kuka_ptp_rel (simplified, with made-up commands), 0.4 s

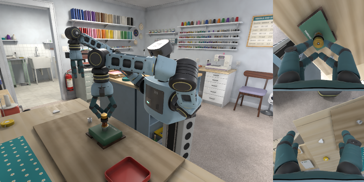R joints 139 13 -128 37 -43 115 109, 522 -204 209, 0 0 -100, 0 100 0, 112, tips 19 -66 131, 19 66 131, -19 66 131, -19 -66 131. L joints 142 29 -122 81 -46 97 25, 477 167 109, -1 0 -100, 96 -27 -1, 20, tips 18 18 131, 19 -18 131, -19 -7 127, -19 8 127. Torso joints 580. Base. Camera 618 721 384, -44 -84 -31, -89 46 1

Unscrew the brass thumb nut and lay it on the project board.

R: PTP_REL {A1 0.01, A2 -0.04, A3 0.01, A4 -0.06, A5 0.00, A6 0.04, A7 0.00}
L: PTP_REL {A1 0.78, A2 -2.83, A3 -4.82, A4 -4.19, A5 2.82, A6 -1.24, A7 46.62}
L: GRIP(5.5)
